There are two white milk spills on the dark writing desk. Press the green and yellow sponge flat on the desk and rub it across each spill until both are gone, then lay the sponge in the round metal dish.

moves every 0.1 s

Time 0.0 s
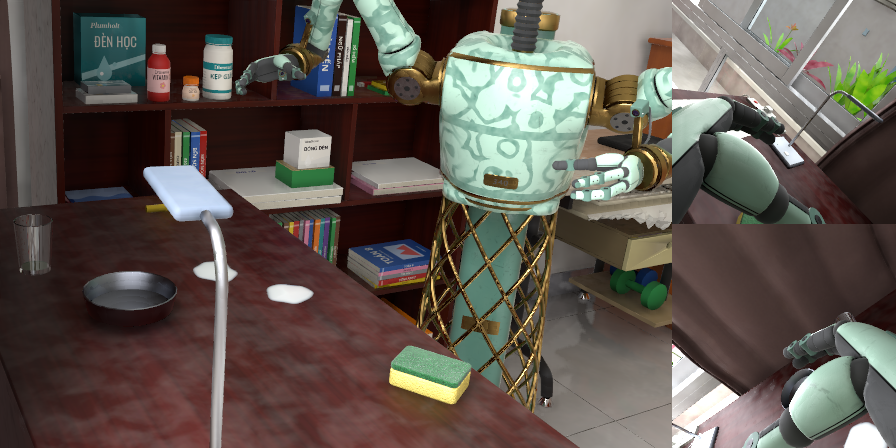C520 R479561596519512403404522484081t513490603i518589604m503590605e508512614 L586571518401515499498498600080t513510603i518411604m503411605e664532564

R501500501 L501500501
R501500500
R499502497503498502500
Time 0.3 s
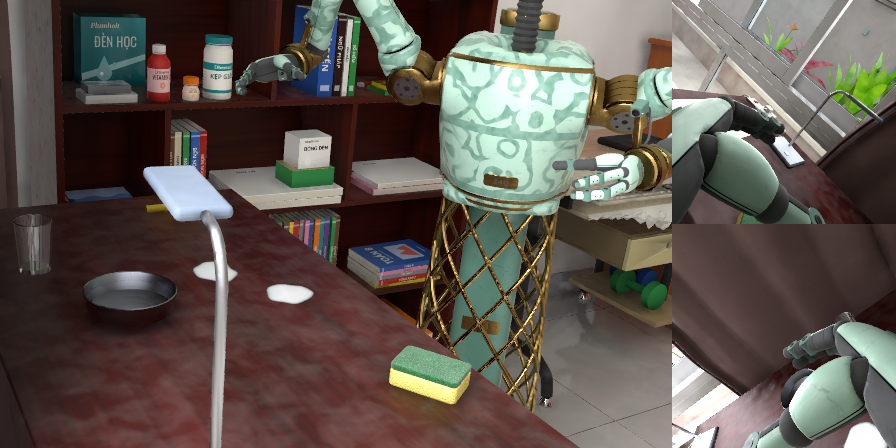C520 R479561596519512403404522484081t513490603i518589604m503590605e508512614 L586571518401515499498498600080t513510603i518411604m503411605e664532564

R496504492507495505500
R492507485510492507500
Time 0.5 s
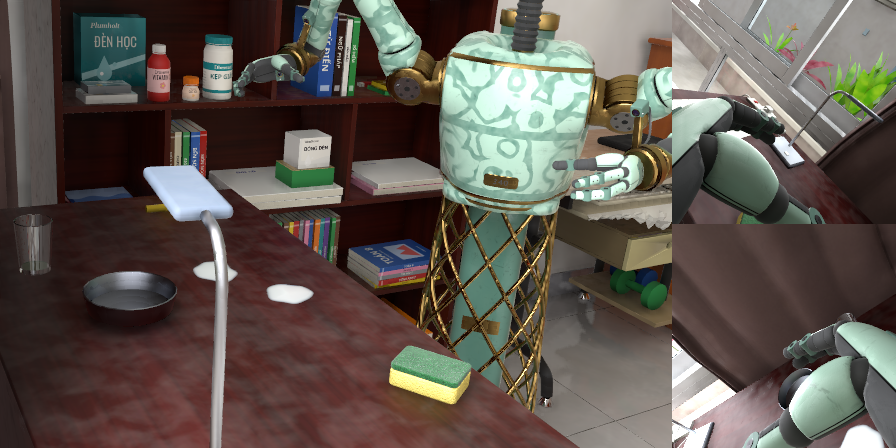C520 R478563594522518404404519481081t513490603i518589604m503590605e508513612 L586571518401515499498498600080t513510603i518411604m503411605e664532564

R489511477514489509500
R487514468516486512500
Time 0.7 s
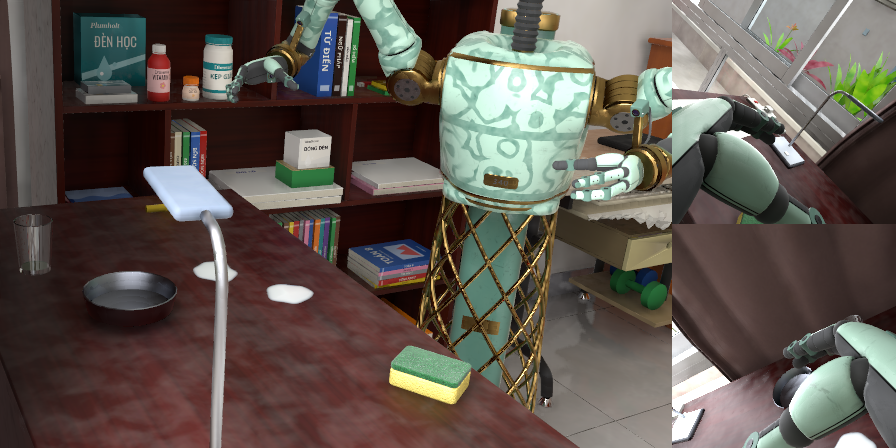C520 R476565589529529409404515475081t513490603i518589604m503590605e509514608 L586571518401515499498498600080t513510603i518411604m503411605e664532564

R488517459517483515500
R490521449517481517500
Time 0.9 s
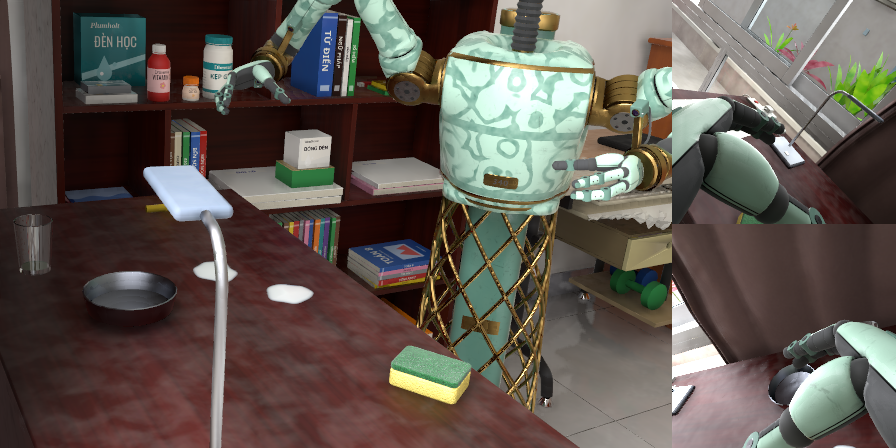C520 R473569581536543417407508464081t513490603i518589604m503590605e509516602 L586571518401515498498498600080t513510603i518411604m503411605e664532564

R495525439516480517500
R503530430514478517500e510519464
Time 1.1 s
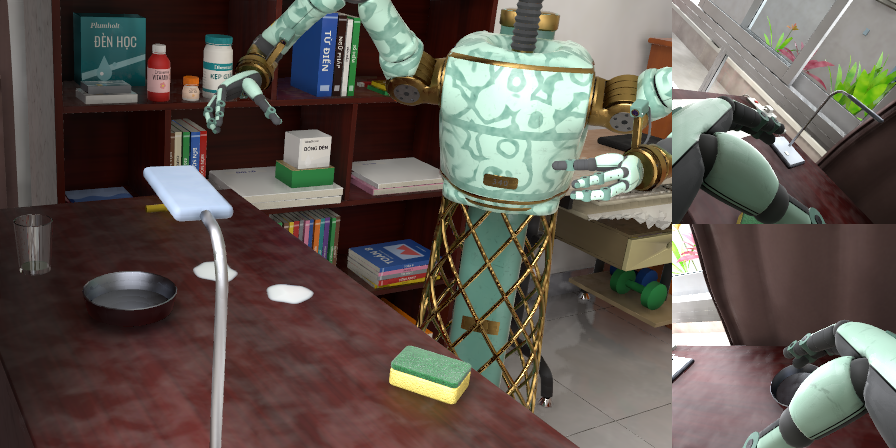C520 R472575568542558430413502450081t513490603i518589604m503590605e511519594 L586571518401515498498498600080t513510603i518411604m503411605e664532564

R514535423511477516500e511523465
R527540420507478513500e512527466
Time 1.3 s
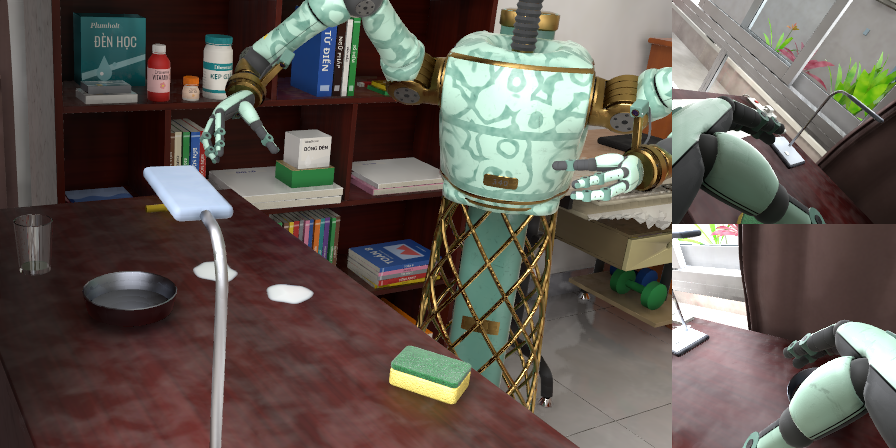C520 R475584551545569443424497436081t513490603i518589604m503590605e513524587 L586571518401515498498498600080t513510603i518411604m503411605e664532564

R541544421504480509500e514530468
R552545427501482505500e515532471
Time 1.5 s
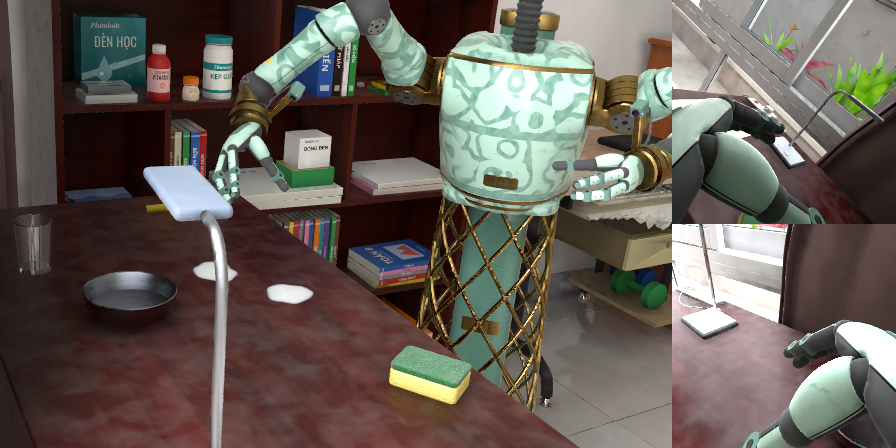C520 R483594534549574453435495424081t513490603i518589604m503590605e517530580 L586571518401515498498498600080t513510603i518411604m503411605e664532564

R561544435499484502500e515532475
R565541446498487499500e514532479
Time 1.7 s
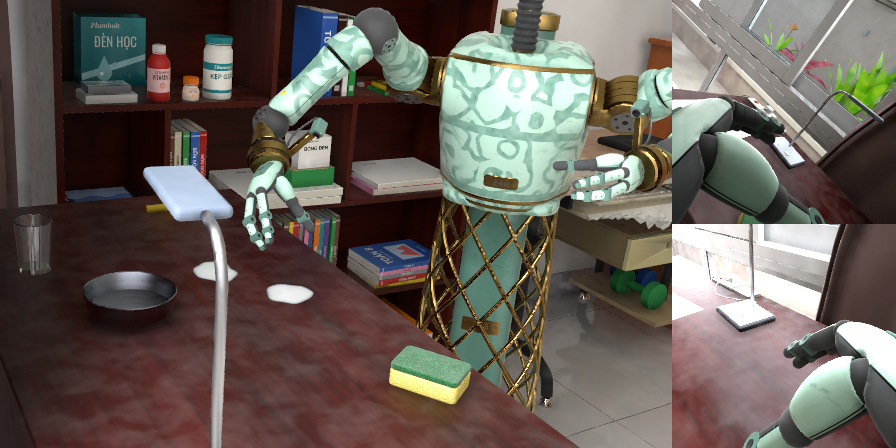C520 R497603520553574460445494416081t513490603i518589604m503590605e520537575 L586571517401515498498498600080t513510603i518411604m503411605e664531564

R565535457498491496500e513529484
R560529468498494494500e512528487
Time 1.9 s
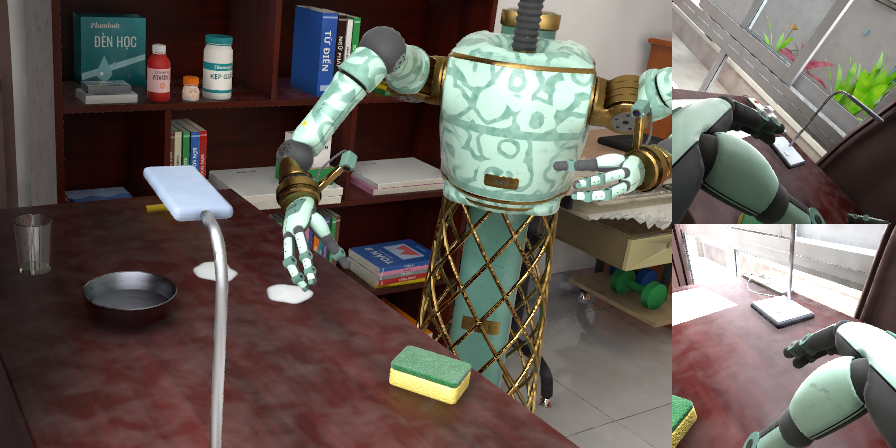C520 R511611510558572463451494413081t513490603i518589604m503590605e523543571 L586571518401515498498498600080t513510603i518411604m503411605e664531564

R551522477498495494500e511525490
R540516485499497495500e508518494
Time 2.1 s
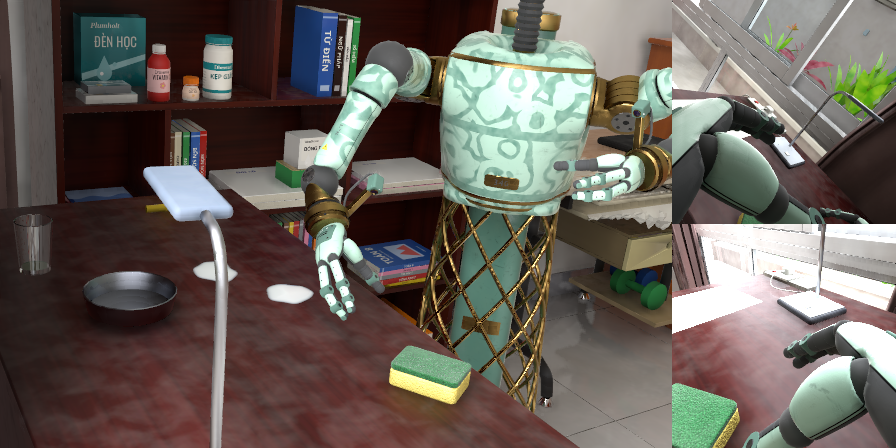C520 R523616505563569465455495411081t513490603i518589604m503590605e526547569 L586571518401515498498498600080t513510603i518411604m503411605e664531564

R527510492499498496500
R513505497
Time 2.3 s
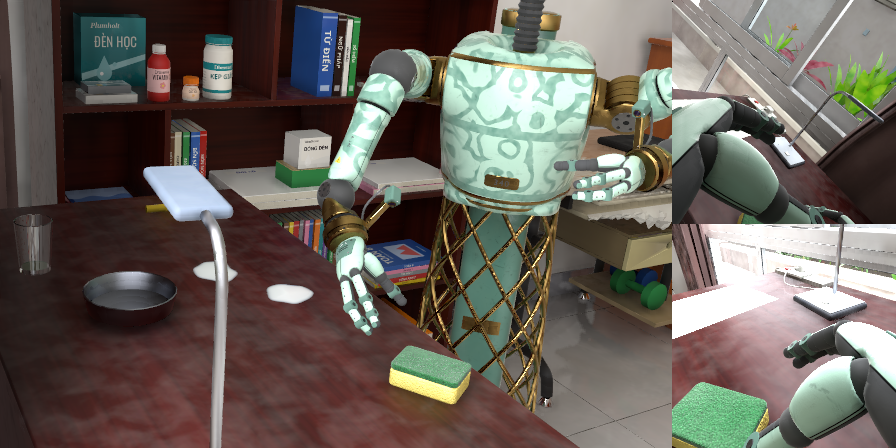C520 R529619502565567465456497410081t513490603i518589604m503590605e527550568 L586571518401515499498498600080t513510603i518411604m503411605e664531564

hold
R500500502
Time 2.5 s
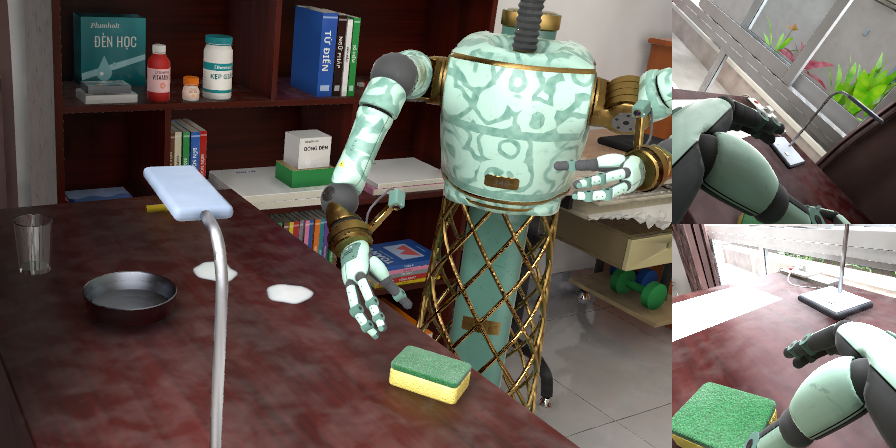C520 R530619502566567465456496410081t513490603i518589604m503590605e527550568 L586571518401515499498498600080t513510603i518411604m503411605e664531564

hold
hold
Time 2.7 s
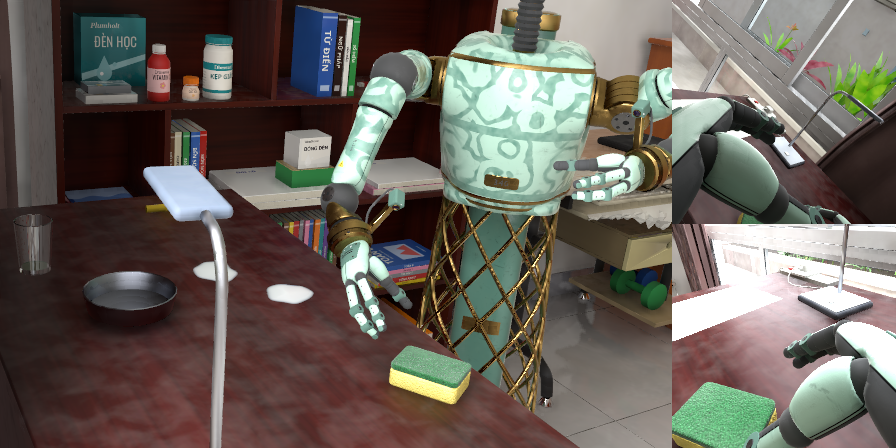C520 R530619502566567465456496410081t513490603i518589604m503590605e527550568 L586571518401515499498498600080t513510603i518411604m503411605e664531564

hold
hold
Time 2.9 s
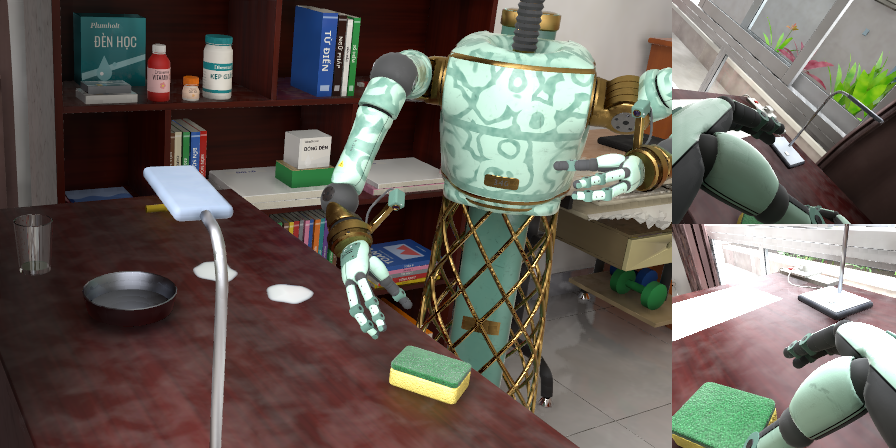C520 R530619502566567465456496410081t513490603i518589604m503590605e527550568 L586571518401515499498498600080t513510603i518411604m503411605e664532564

R500500504
hold
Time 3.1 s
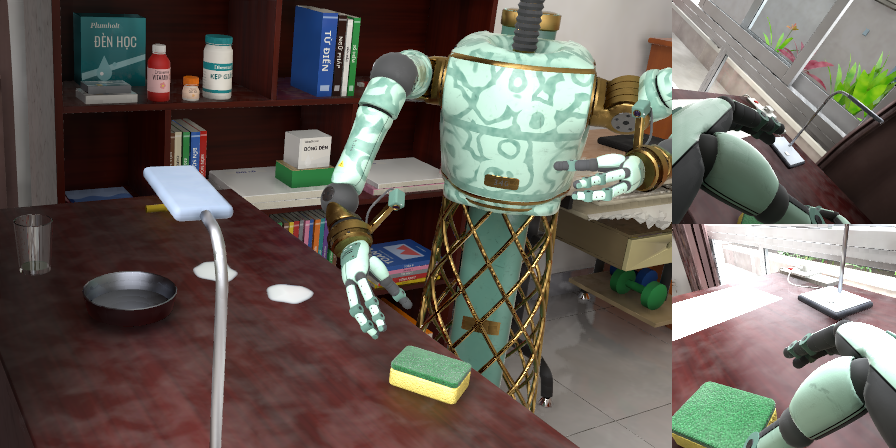C520 R530619502566567465456496410081t513490603i518589604m503590605e527550568 L586571518401515499498498600080t513510603i518411604m503411605e664532564

hold
hold
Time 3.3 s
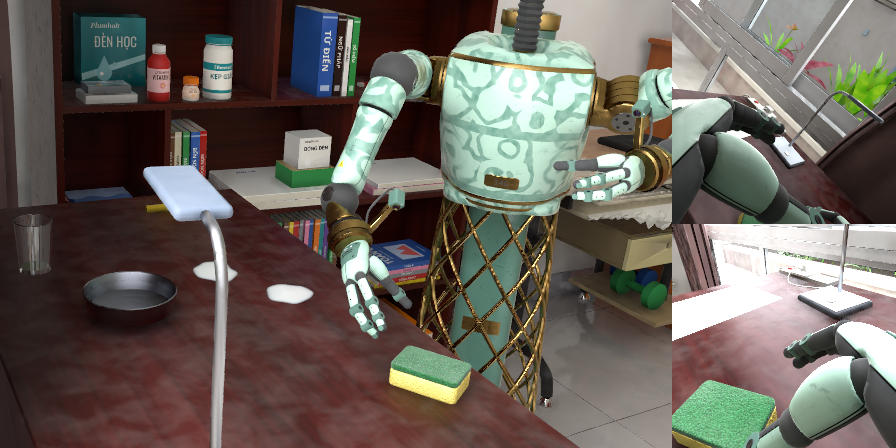C520 R530619503566567465456496410081t513490603i518589604m503590605e527550568 L586571518401515499498498600080t513510603i518411604m503411605e664532564

R505505499
R511511495500501500500
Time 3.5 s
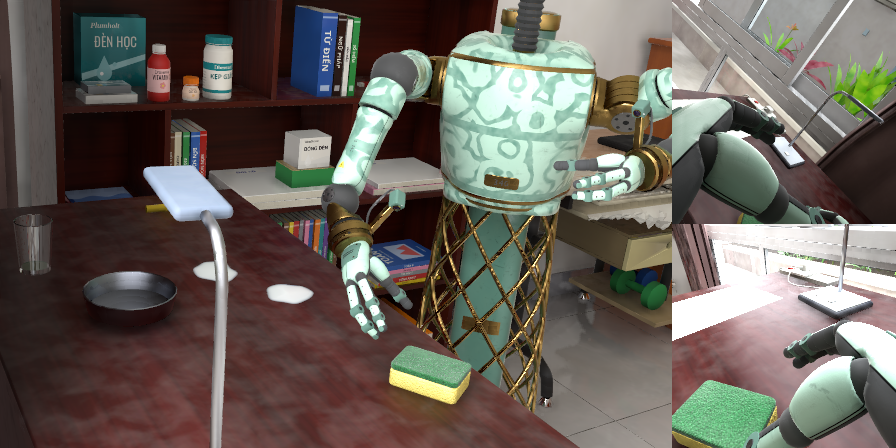C520 R531620502566567465456496410081t513490603i518589604m503590605e528551568 L586571518401515499498498600080t513510603i518411604m503411605e664532564

R516517491
R520520489
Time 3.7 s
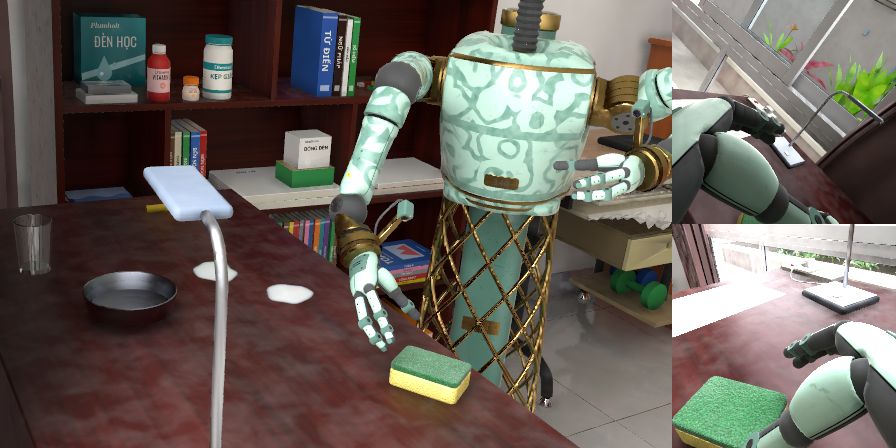C520 R535624500565567465455497411081t513490603i518589604m503590605e529555567 L586571518401515499498498600080t513510603i518411604m503411605e664532564

R520521490t500505501i500497501m500498500
R519518491t500503501m500497500
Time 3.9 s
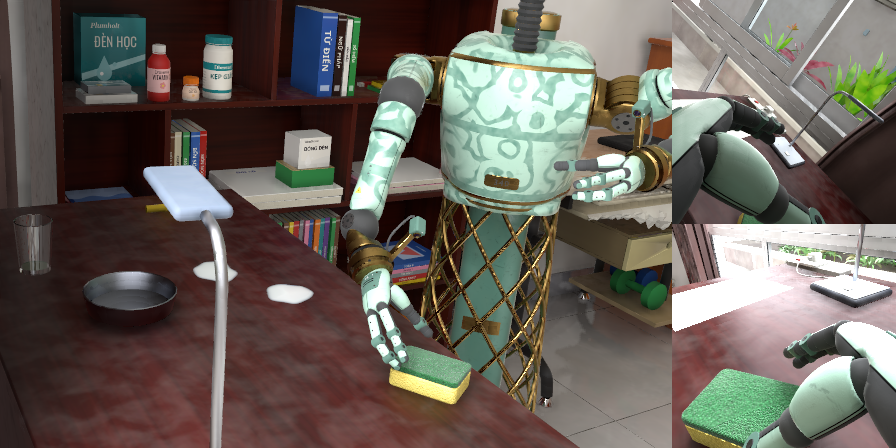C520 R539629497565567465456497410081t513491604i518589604m503589605e531560567 L586571517401515499498498600080t513510603i518411604m503411605e664531564

R514514494t500504501i500496501m500495500
R510510497t500507501m500498500
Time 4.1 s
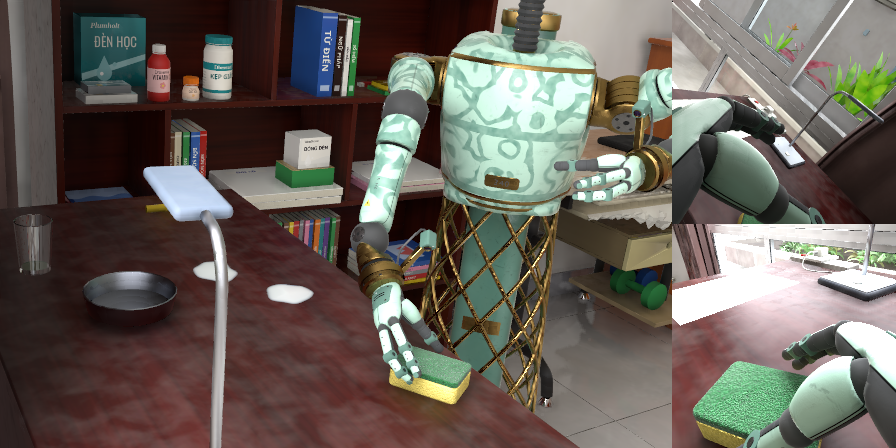C520 R543632495565567465456497410081t513493604i518586605m503587605e533564567 L586571518401515499498498600080t513510603i518411604m503411605e664531564

Rt500502500m500498500
R501500502
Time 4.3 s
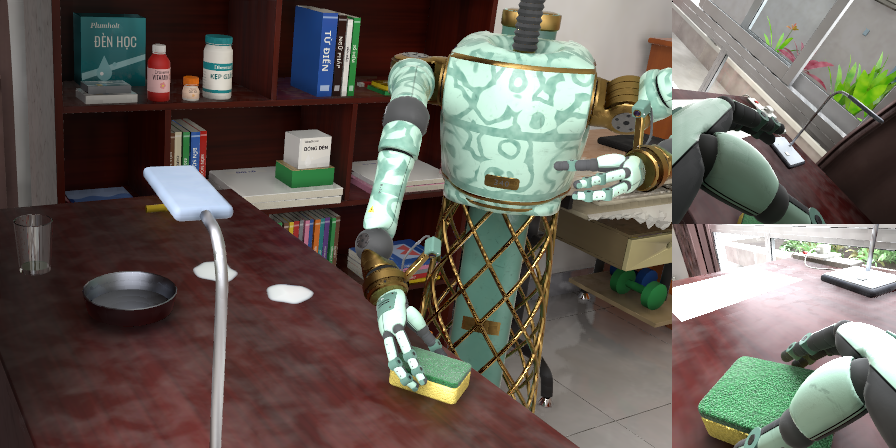C520 R544633495565567465455497411075t513497605i518584605m503586605e533566567 L586571518401515499498498600080t513510603i518411604m503411605e664531564

hold
Rt500508500i500492500m500492500
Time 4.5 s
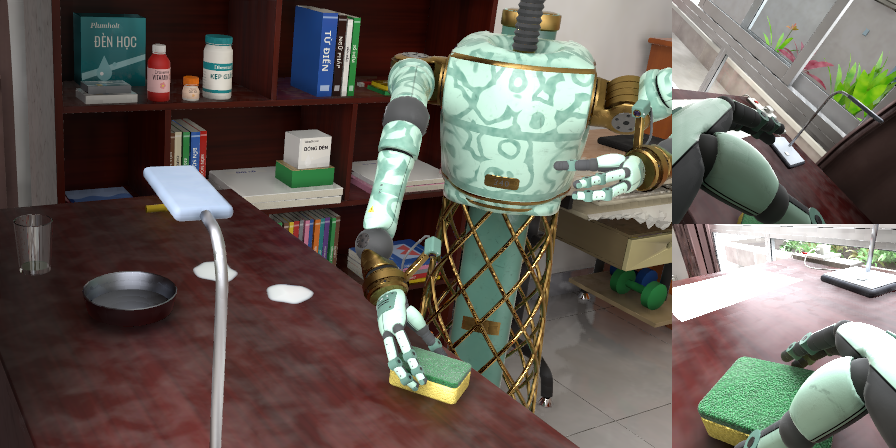C520 R544633495565567465455496411077t513496604i518584605m503585605e533566567 L586571518401515499498498600080t513510603i518411604m503411605e664531564

Rt500512500i500488500m500488500
Rt500512500m500488500
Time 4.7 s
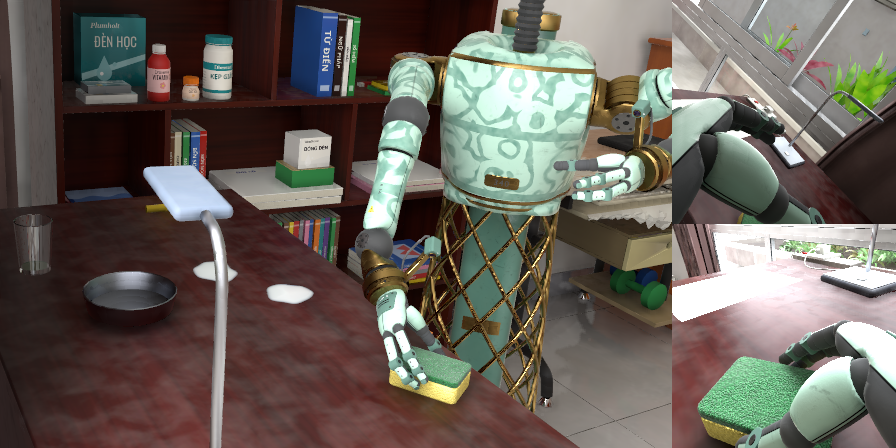C520 R544633495565567465455496411063t513502605i518577606m503578605e533566567 L586571518401515499498498600080t513510603i518411604m503411605e664531564

Rt500511500i500490500m500488500
Rt500511500i500489500m500488500
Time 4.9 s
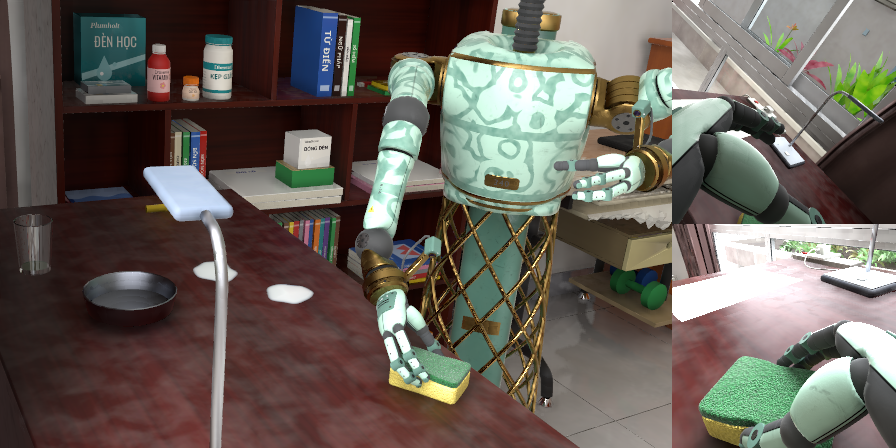C520 R544633495565567465455496411054t513506605i518573606m503573605e533566567 L586571518401515499498498600080t513510603i518411604m503411605e664531564

Rt500506500i500497500m500498500
Rt500513499i500494499m500497499
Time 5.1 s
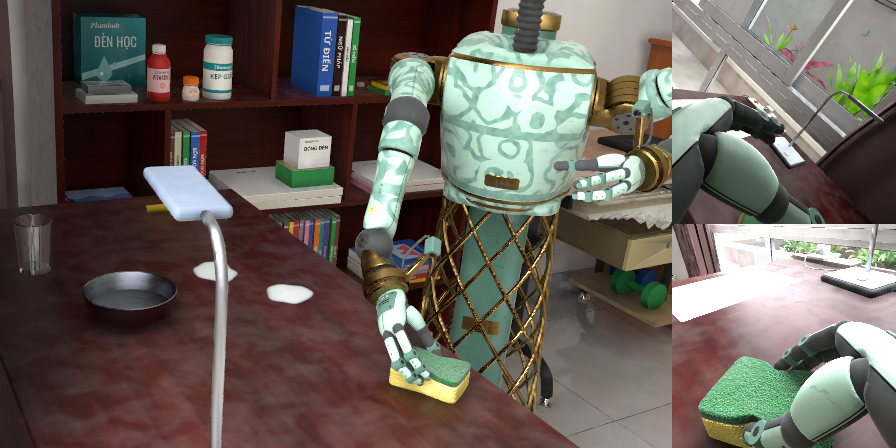C520 R544633495565567465455496411047t513509605i518568606m503569606e533566567 L586571518401515499498498600080t513510603i518411604m503411605e664531564

Rt501519497i500491498m500495498
hold
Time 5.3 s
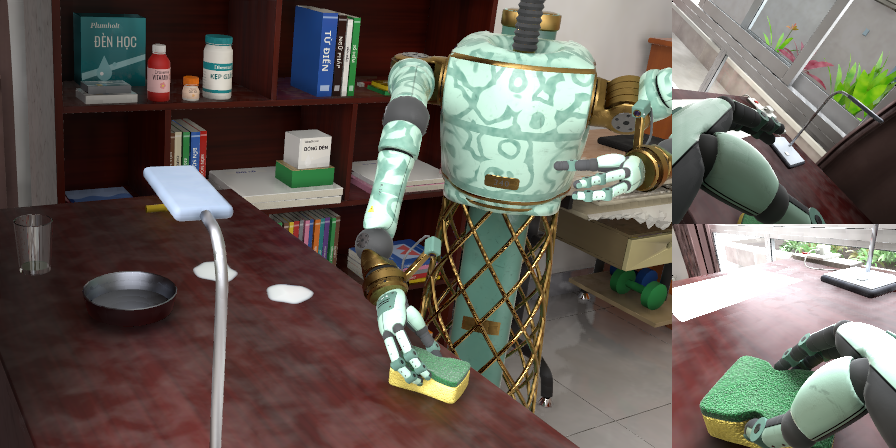C520 R544633495565567465455496411042t513514605i518567605m503570605e533566567 L586571518401515499498498600080t513510603i518411604m503411605e664531564

Rt500516497i500490499m500492499
Rt500514497i499490499m500492499
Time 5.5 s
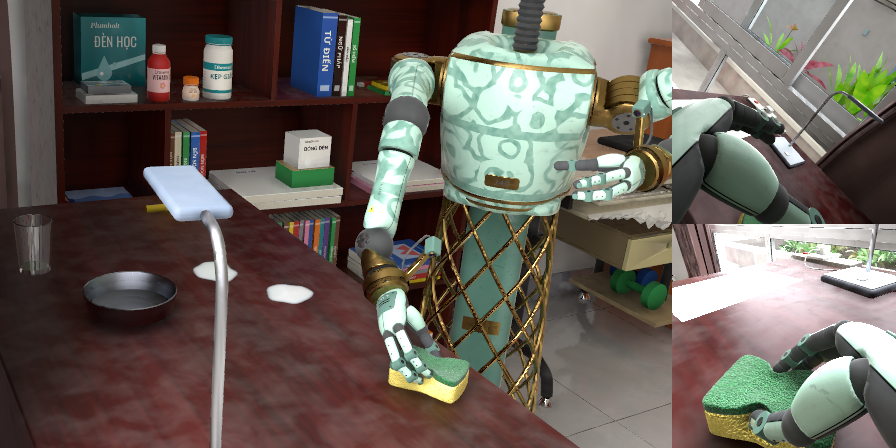C520 R544633495565567465455496411035t514518604i518564605m504568605e533566567 L586571518401515499498498600080t513510603i518411604m503411605e664531564

Rm500492499
hold
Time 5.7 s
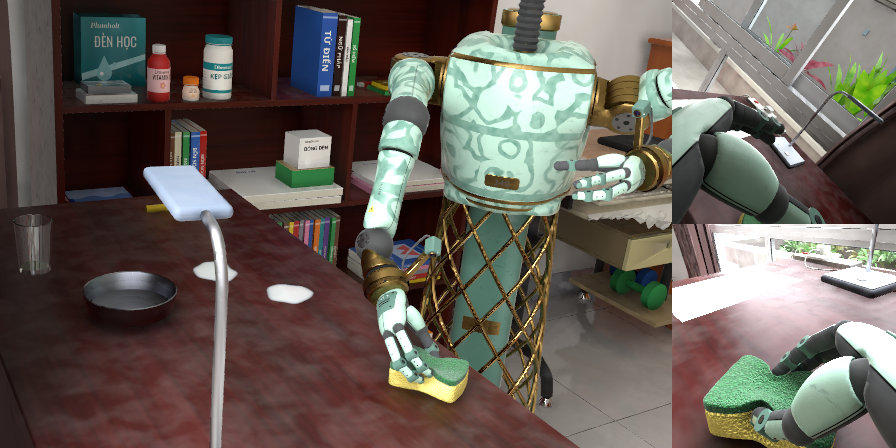C520 R544633495565567465455496411030t514520604i517561605m504565605e533566567 L586571518401515499498498600080t513510603i518411604m503411605e664531564

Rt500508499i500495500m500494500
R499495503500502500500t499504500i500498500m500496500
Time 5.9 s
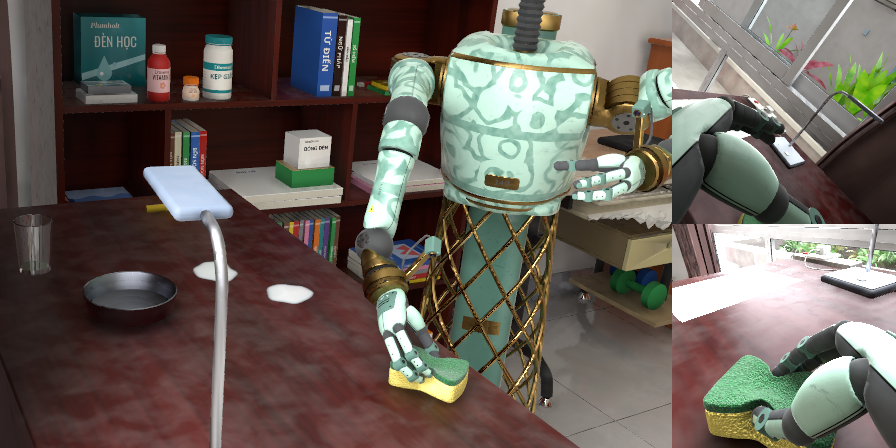C520 R544633495565567465455496411030t514521604i517561605m504564605e533566567 L586571518401515499498498600080t513510603i518411604m503411605e664531564

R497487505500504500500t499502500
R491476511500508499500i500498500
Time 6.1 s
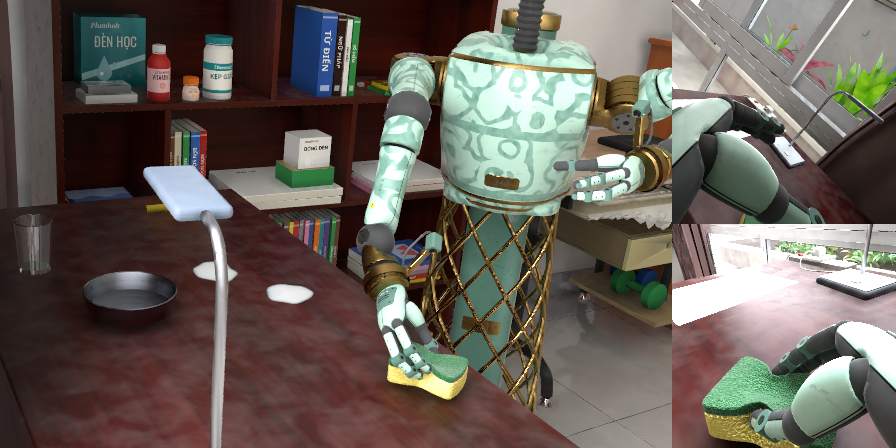C520 R543631495564567463453496412033t513518605i517562605m503565605e534563566 L586571517401515499498498600080t513510603i518411604m503411605e664531564

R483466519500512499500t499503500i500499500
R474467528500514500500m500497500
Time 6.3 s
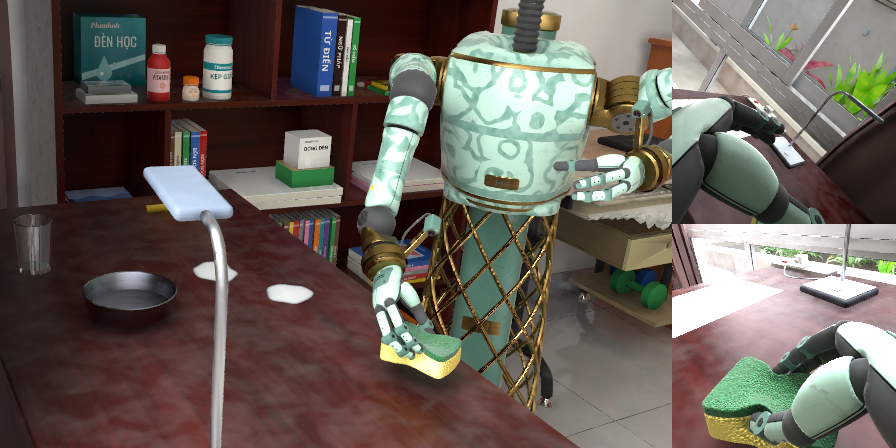C520 R539624498561567457445497417035t513516605i517562605m503565605e535553567 L586571517401515499498498600080t513510603i518411604m503411605e664531564

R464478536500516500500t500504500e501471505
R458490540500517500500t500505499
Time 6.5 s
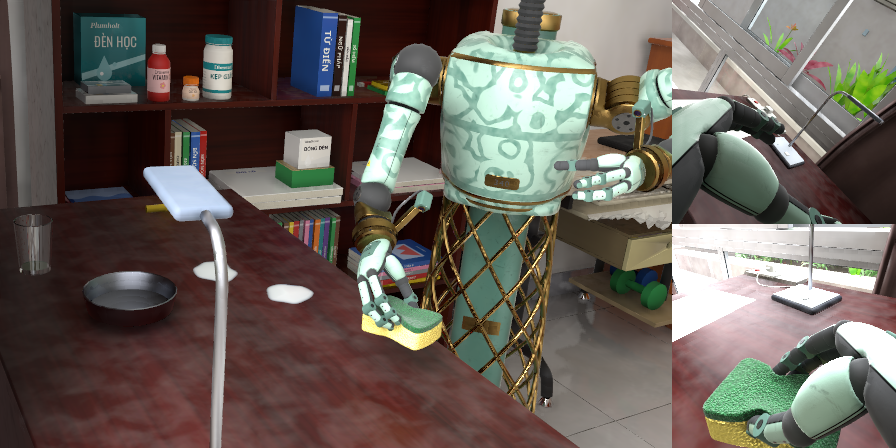C520 R532619505555567450435497424037t513514605i517563606m503565606e536545568 L586571518401514499498498600080t513510603i518411604m503411605e664531564

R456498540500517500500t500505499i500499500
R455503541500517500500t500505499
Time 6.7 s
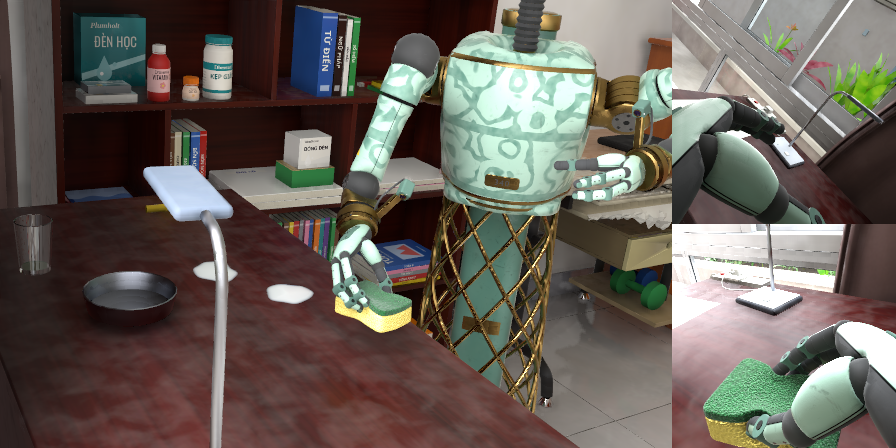C520 R522618513548567443426496433038t513514605i517563606m503566606e534542569 L586571518401515499498498600080t513510603i518411604m503411605e664532564

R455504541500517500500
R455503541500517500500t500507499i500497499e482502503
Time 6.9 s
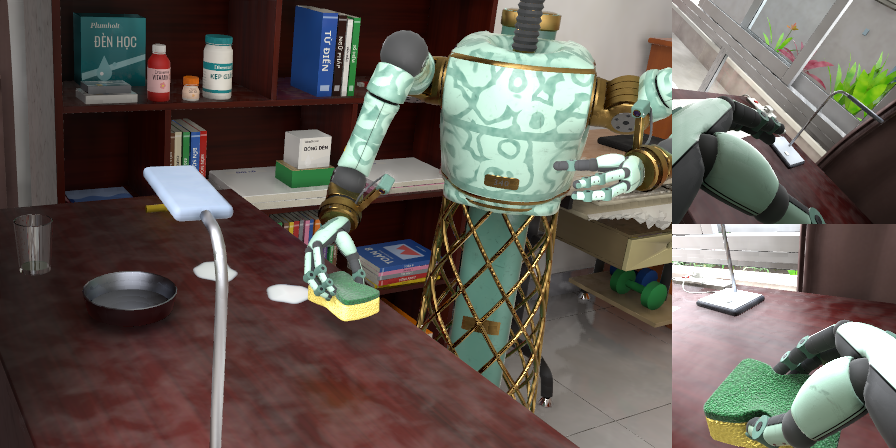C520 R512619522541567438418496443039t513513605i517564606m503566606e529542570 L586571518401515499498498600080t513510603i518411604m503411605e664532564

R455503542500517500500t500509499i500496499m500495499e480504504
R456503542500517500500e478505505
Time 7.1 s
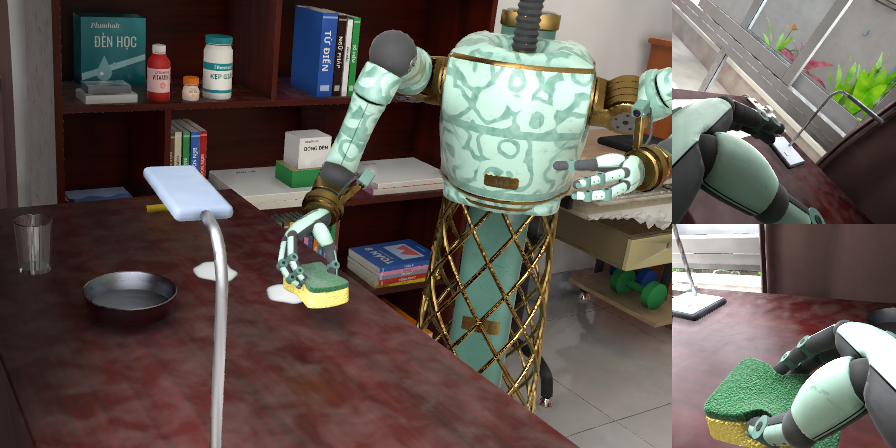C520 R501619530532567433412496454038t513514605i517563605m503565606e525543571 L586571518401515499498498600080t513510603i518411604m503411605e664532564

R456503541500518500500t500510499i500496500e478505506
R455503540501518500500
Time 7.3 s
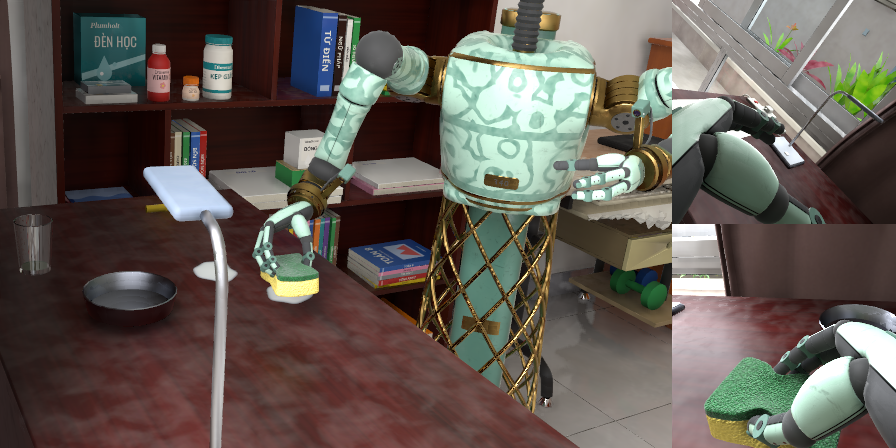C520 R491619539523567429406496466037t513515605i518563605m503565606e520544572 L586571518401515499498498600080t513510603i518411604m503411605e664532564

R456503540501517500500t500508499i500497500
R456503540500517500500t500506499m500496499
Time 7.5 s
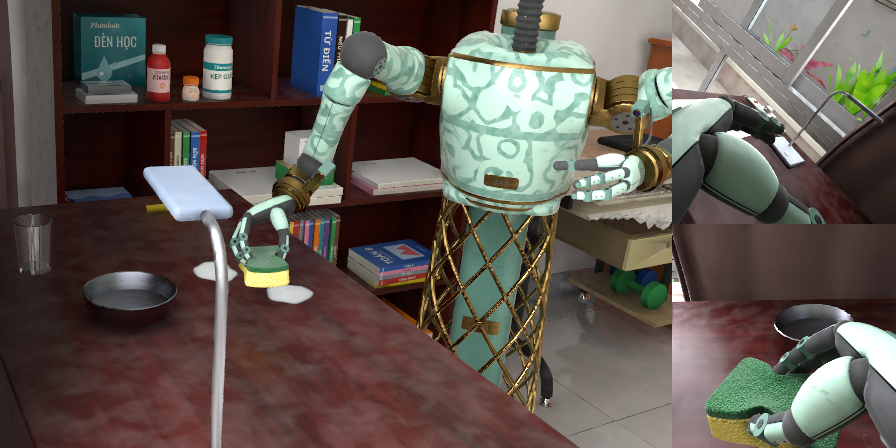C520 R481620547514567427403497478036t513515605i518562606m503565606e514544574 L586571518401515499498498600080t513510603i518411604m503411605e664532564

R456503540500517500500t500505499i500498499
R457503540500517500500t500504499e480508512
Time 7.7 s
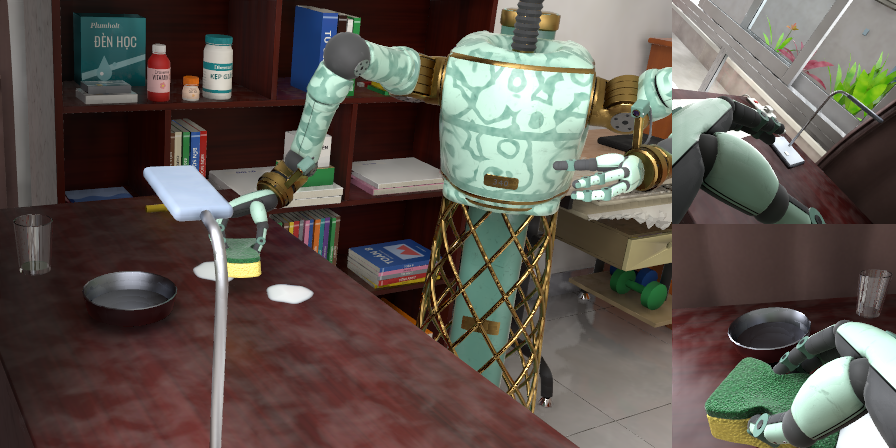C520 R471621555505567426400497491036t513515605i518562605m503565606e508546578 L586571518401515499498498600080t513510603i518411604m503411605e664532564

R457502540500518501500i500499499m500497499
R458502538500517501500i500499500
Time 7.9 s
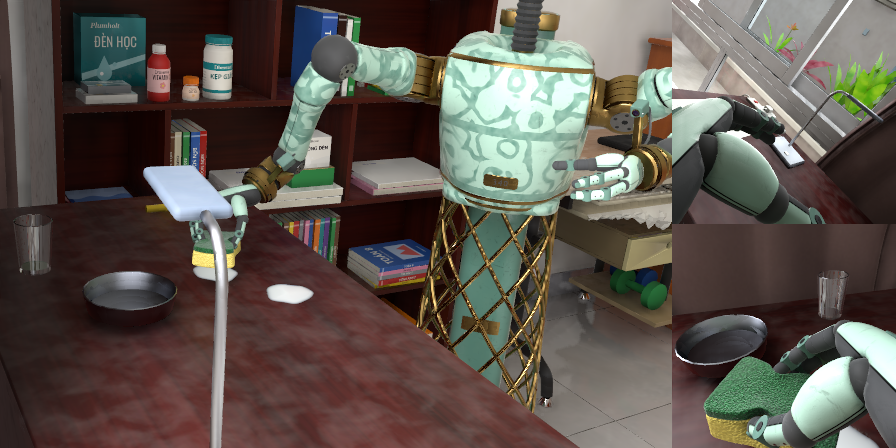C520 R461621564495567426400497504038t512513605i518563605m503565606e503548581 L586571518401515499498498600080t513510603i518411604m503411605e664532564

R461502536500516500500t501509499i500497500m500496499
R467501531501514500500t501512499i500494500m500494499
